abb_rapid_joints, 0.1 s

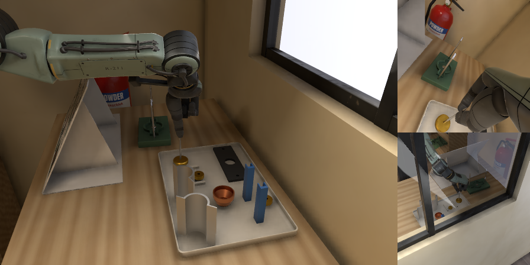R joints 6 38 52 37 -83 -82, 712 60 910, 0 0 -100, 28 96 0, 0, tips 19 46 149, 22 65 150, 8 53 78, -14 50 69. Torso joints 764. Camera 590 -630 1289, 21 85 -49, 97 -24 0
MoveAbsJ [5.8,37.7,51.8,36.5,-83.3,-82.2], vmax, fine, tool0;
g_MoveTo 0.0;
Set_thumb [19.2,45.6,148.7];
Set_index [22.0,64.9,150.3];
Set_middle [7.9,53.0,78.5];
Set_ring [-13.5,50.1,69.4];
Set_torso [763.7];

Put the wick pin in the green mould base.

MoveAbsJ [5.8,37.5,53.1,36.5,-84.2,-81.5], vmax, fine, tool0;
Set_thumb [20.4,52.9,146.8];
Set_index [23.8,58.1,148.6];
Set_middle [8.0,53.1,78.4];
Set_ring [-13.5,49.4,69.7];
